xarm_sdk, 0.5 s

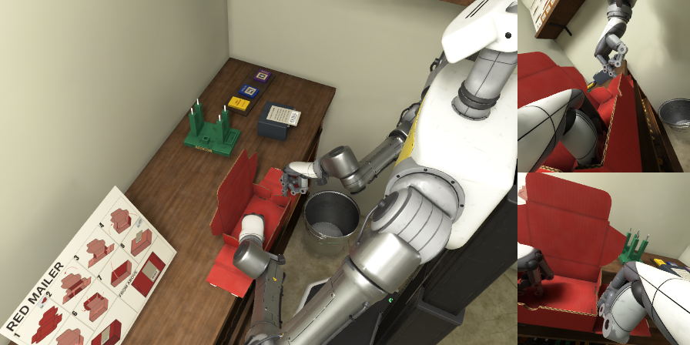R 405 -74 883, 14 34 -93, 97 -22 7, 0, tips 22 48 87, 18 53 135, 6 47 80, -11 43 71. L 439 73 834, 14 -31 -94, -40 85 -34, 0, tips 22 -47 87, 19 -50 134, 6 -47 80, -11 -43 71. Base. Camera 155 700 2014, 26 -56 -79, -90 -44 2
right.set_servo_cartesian([405.4, -73.9, 882.8, 176.0, -21.3, 78.5])
right.set_gripper_position(0)
right.move_thumb(22.4, 47.5, 87.0)
right.move_index(18.4, 52.8, 134.8)
right.move_middle(6.5, 47.0, 80.5)
right.move_ring(-10.9, 43.1, 71.4)
left.set_servo_cartesian([439.2, 73.4, 834.4, -160.0, 0.0, -154.8])
left.set_gripper_position(0)
left.move_thumb(22.4, -47.4, 86.7)
left.move_index(18.8, -50.2, 133.9)
left.move_middle(6.3, -47.2, 80.0)
left.move_ring(-10.6, -43.1, 71.0)
base.move(0.0, 0.0, 0.0)

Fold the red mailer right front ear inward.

right.set_servo_cartesian([376.4, -24.9, 869.8, 188.3, -14.7, 79.0])
right.move_thumb(22.4, 47.2, 87.3)
right.move_index(17.3, 56.3, 135.8)
left.set_servo_cartesian([439.2, 73.6, 820.6, -160.9, 0.0, -154.6])
left.move_thumb(22.5, -47.8, 86.6)
left.move_index(16.8, -58.6, 136.0)
left.move_ring(-10.6, -43.1, 70.9)
base.move(0.1, 0.1, 0.0)
